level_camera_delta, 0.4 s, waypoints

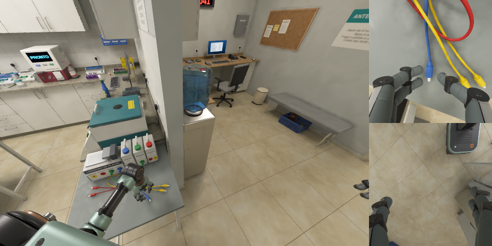R 559 353 119, 0 100 0, -97 0 26, 126, tips 0 -75 146, 12 74 147, -12 74 147. L -227 784 287, 5 100 -5, 69 0 72, 23, tips 0 20 145, 12 -20 146, -12 -20 146. Base. Head 15 40. Camera 1655, 0 64 77, 100 0 0

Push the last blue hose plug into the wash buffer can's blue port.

R500500500500500500500 L500530499500500500499t500500500i500500500m500500500 B500500500
